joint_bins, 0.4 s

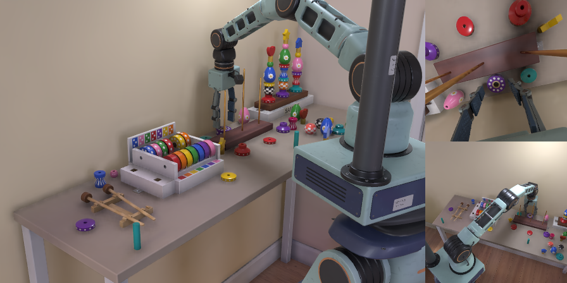R joints 7 66 16 54 -21 58 -12, 717 -17 56, 8 -6 -99, -36 93 -9, 65. Torso joints 378. Base. Camera -671 772 591, 82 -44 -36, -47 -88 1

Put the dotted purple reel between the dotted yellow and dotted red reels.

128 135 127 126 127 122 128 121 128 128 128 128
